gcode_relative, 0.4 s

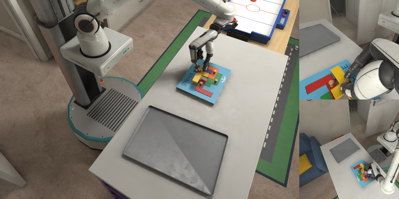R 612 188 91, 36 -43 -83, -75 -66 1, 2, tips 21 50 177, 22 82 179, 9 64 89, -14 61 79, -31 60 72. Base. Camera 785 -582 856, -31 49 -82, 85 53 0

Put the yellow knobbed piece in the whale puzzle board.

G91 G1 X0.6 Y10.6 Z-24.3 A-1.0 B-1.1 C-1.1 S0.0
